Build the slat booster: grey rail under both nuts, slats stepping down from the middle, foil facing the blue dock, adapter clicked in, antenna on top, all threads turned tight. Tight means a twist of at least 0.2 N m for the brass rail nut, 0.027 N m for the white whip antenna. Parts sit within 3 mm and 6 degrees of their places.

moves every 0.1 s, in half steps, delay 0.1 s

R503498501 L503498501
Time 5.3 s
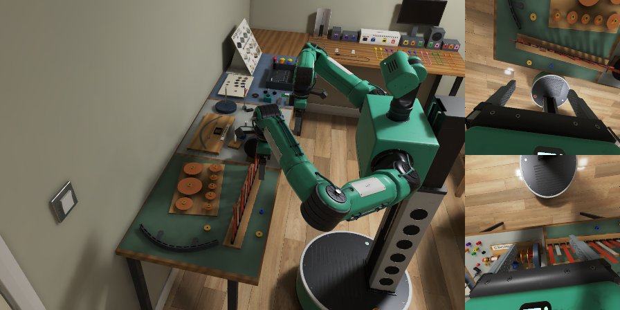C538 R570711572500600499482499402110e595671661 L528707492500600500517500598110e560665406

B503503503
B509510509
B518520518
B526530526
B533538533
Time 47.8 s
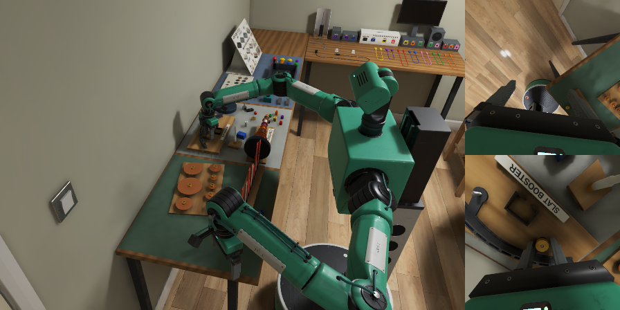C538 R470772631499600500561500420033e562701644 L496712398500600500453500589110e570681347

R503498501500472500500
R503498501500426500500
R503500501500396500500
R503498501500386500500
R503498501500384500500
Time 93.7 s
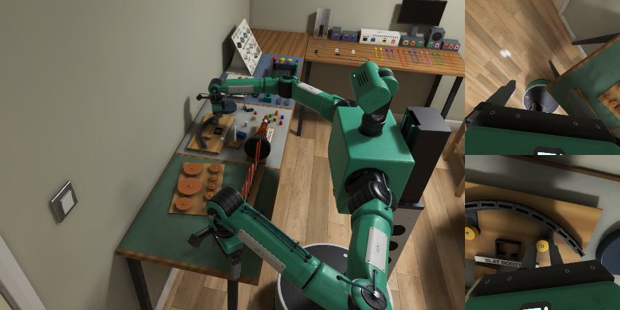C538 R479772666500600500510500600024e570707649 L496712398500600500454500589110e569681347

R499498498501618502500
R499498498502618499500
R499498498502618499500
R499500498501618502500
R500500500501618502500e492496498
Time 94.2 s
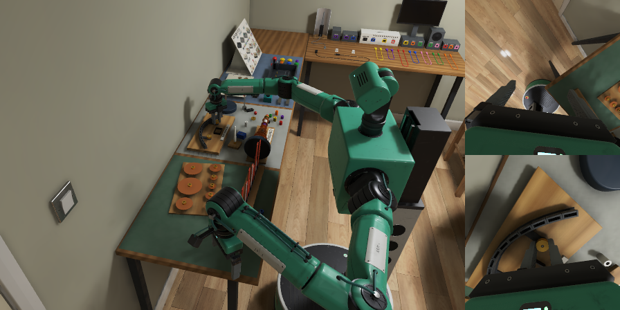C538 R479772666500600500596500527024e570708649 L496712398500600500454500589110e569681347

R500500500500618500500
R500500500500618500500
R500500500500616500500
R500500500500618500500
R500500500500618500500
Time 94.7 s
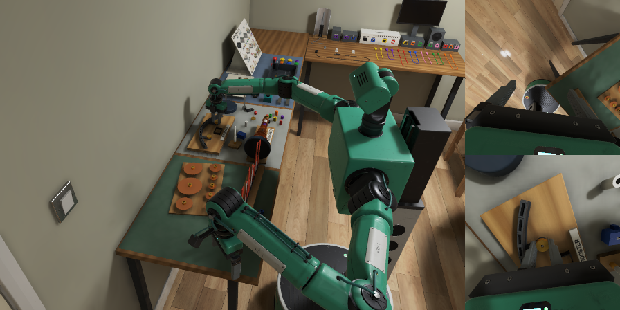C538 R479772666500600499576500435024e570708649 L496712398500600500453500589110e569681347

R500500500500610500500
R500500500500570500500
hold
hold
hold
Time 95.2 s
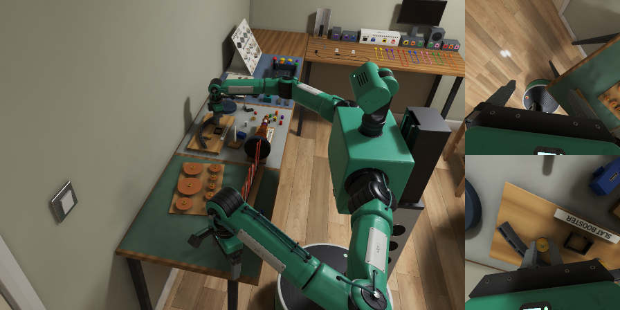C538 R479772666500600499533499406024e570708649 L496712398500600500454500589110e569681347

R500498500500502500510
R500498500500502500509
hold
hold
R503498498500472500500
R503498498500426500500
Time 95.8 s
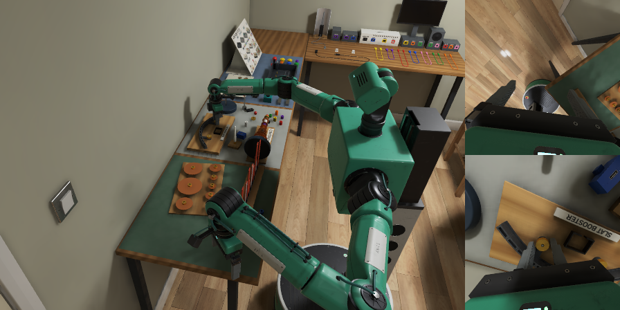C538 R478772666500600499539499408033e570708649 L496712398500600500453500589110e570682347

R503498501500396500500
R503498501501386502500
R502498499501384502500
R502498499500382500500
R502498499500382500500
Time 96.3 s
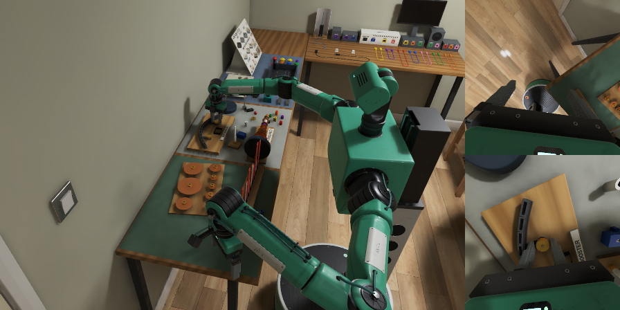C538 R478772666500600499599500488033e570708649 L496712398500600500454500589110e569682347

R503498501500384500500
R503498501500384500500
R502498499500384500500e491494497
R502498499500384500500
R500496500501384502500
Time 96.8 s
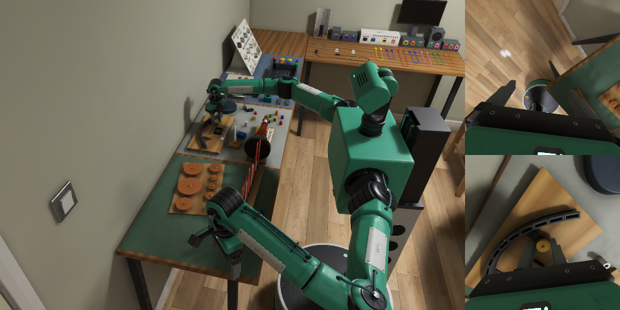C538 R478772666500600500566500575033e570707649 L496712398500600500454500589110e569682347

R503498501498384501500
R503498501500384500500
R502498499500384500500
R502498499500384500500
R502498499500382500500
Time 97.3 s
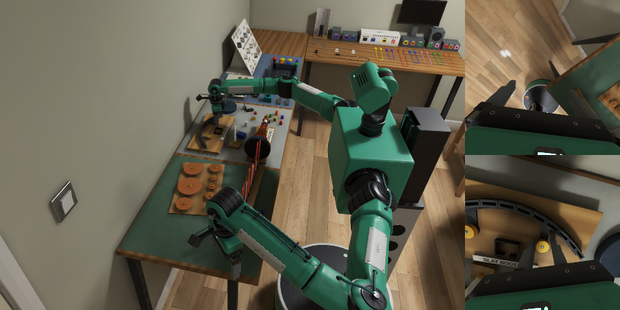C538 R478772666500600500464500593033e570707649 L496712398500600500454500589110e569682347

R502498499500382500500
R502498499500384500500
R503498501500384500500
R503498501500384500500
R502498499500384500500e493494497
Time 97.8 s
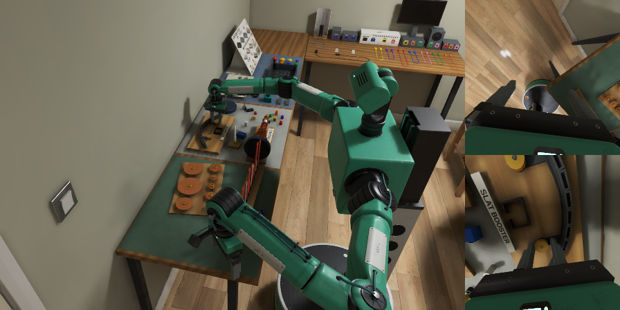C538 R478772666499600500401499510033e571707649 L496712398500600500454500589110e569682347

R502498499500384500500
R502496499500384500500
R502498499499410498467
R503498501500456500500
R502498499500488500500
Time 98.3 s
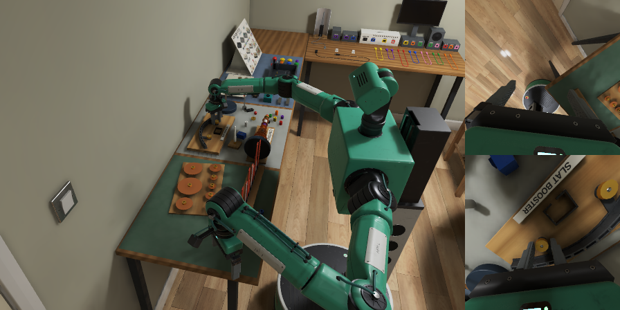C538 R479772666500600500433499426026e570707649 L496712398500600500454500589110e569682347

hold
R501498497500526500500
R501498497500574500500
R501498497500606500500
R501498497500616500500
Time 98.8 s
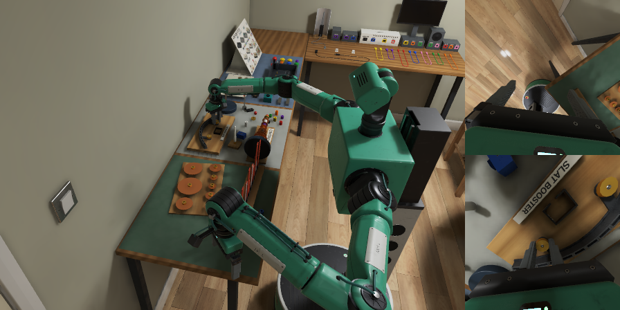C538 R479772666500600500408500461026e570707649 L496712398500600500454500589110e569682347

R501498497500618500500
R501498497500618500500
R501498497500620500500
R499498498500620500500
R499498498500618500500e489496495
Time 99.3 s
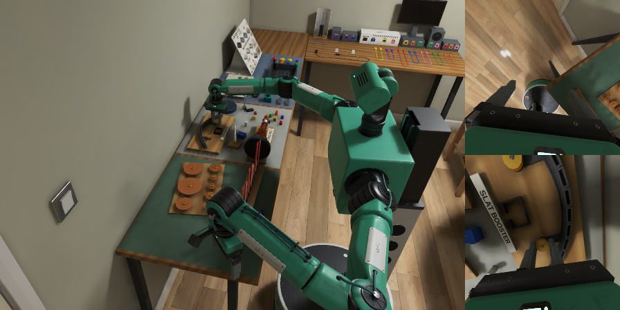C538 R479772666500600500416500555026e570708649 L496712398500600500454500589110e569682347

R499498498501618502500
R499498498501618502500
R499498498501620502500
R499498498501620502500
R499498498501618502500
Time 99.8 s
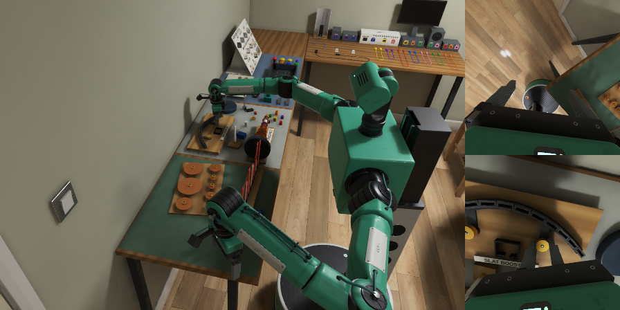C538 R479772666500600500510500600026e570707649 L496712398500600500454500589110e569681347

R497498499503618501500
R497498499502620499500
R497498499500620500500
R500498500501618502500
R500498500503618501500e493498497
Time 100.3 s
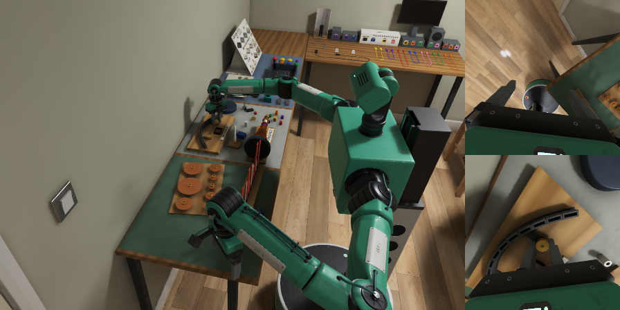C538 R479772666500600499593500537026e570708649 L496712398500600500454500589110e569681347

R500498500500620500500
R500498500500618500500
R500498500500618500500
R500498500500618500500
R500498500500618500500
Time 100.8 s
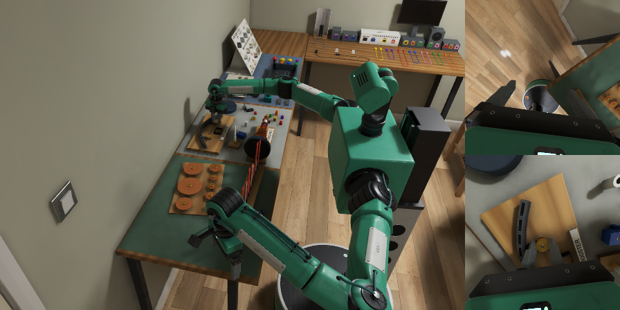C538 R479772666500600499568499427026e570708649 L496712398500600500454500589110e569681347

R500498500500592500500
R500498500500546500500
hold
hold
R502498499500502500510
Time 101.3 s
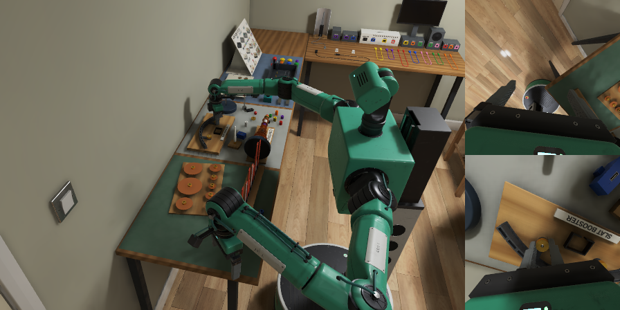C538 R479772666500600499533499406026e570709649 L496712398500600500454500589110e569681347

R502498499500500500507
R502498499500492500500
R502498499500452500500
R502498499500408500500e495494496
R502498499500388500500
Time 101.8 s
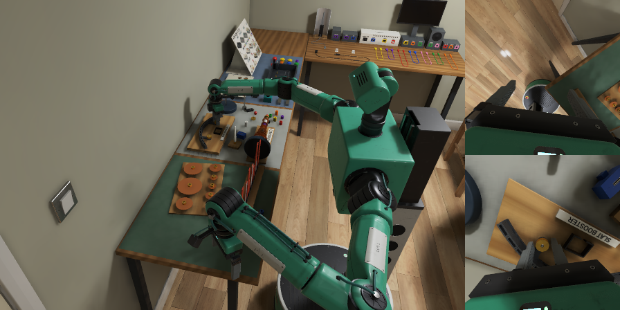C538 R478772666500600499555499416036e570708649 L496712398500600500454500589110e570681347

R503498501501384502500
R503498501500384500500
R503498501500384500500
R500498500500384500500
R502498499500384500500
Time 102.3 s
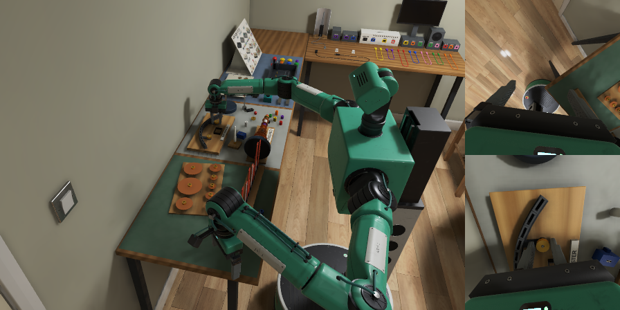C538 R479772666500600500600500509033e570708649 L496712398500600500454500589110e570681347

R502496499500384500500
R503496501498384501500
R503498501498384501500
R502500499500384500500
R502498499500384500500
